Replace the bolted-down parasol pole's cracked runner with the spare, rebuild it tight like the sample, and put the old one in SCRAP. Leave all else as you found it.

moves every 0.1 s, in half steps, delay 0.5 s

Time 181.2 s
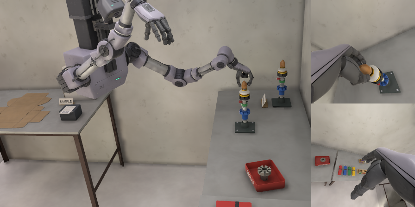C526 R491592575500600500576500435096t515488623i526605624m505606625r484606622l460602603e437609620 L604718722501600499401501484035t515478625i523428625m505428625r489460566l473463559e513707750

L500500498501410504500
L498498498502442502500t500498500i500501500m500501500
L498498500502482500500t501493498i500501499m500501499r500500499
L498502500500530500500t501487496i500505498m500504498r500500497l500500498
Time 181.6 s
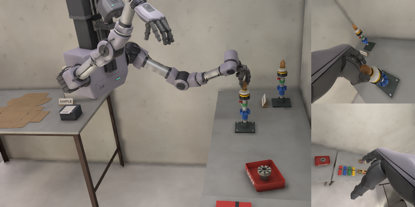C526 R491592575500600500576500435096t515488623i526605624m505606625r484606622l460602603e437609620 L604718722501600499438500422035t515478625i523428625m505428625r489460566l473463559e516703728

L500502502500568500500t502480494i499508498m500508497
L500502502500590500500r500500497l500500497
L500500502500598500500t501481495i499509498m500507498r500500497
L501500504500600500500l500500498
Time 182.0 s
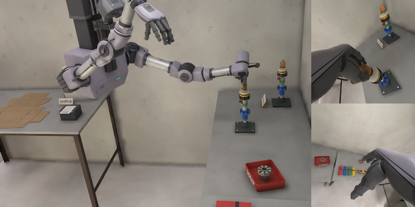C526 R491592575500600500576500435096t515488623i526605624m505606625r484606622l460602603e437609620 L604717721500600500485500401028t515475625i522432625m505432625r489460566l473463559e522686714

L501500504500600500500r500500497l500500498
L500502502500600500500r500499497l500500498
L500502502500602500500
L500502502500602500500r500499497l500499498
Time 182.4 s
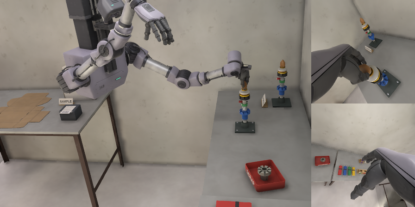C526 R491592575500600500576500435096t515488623i526605624m505606625r484606622l460602603e437609620 L604718721500600500440500420024t515473624i522433625m505434624r489460563l473463557e518699722

L500500502500602500500
L500502502498602500500
L500502502498602500500t501481494r500499499l500499498
L500502502498602500500
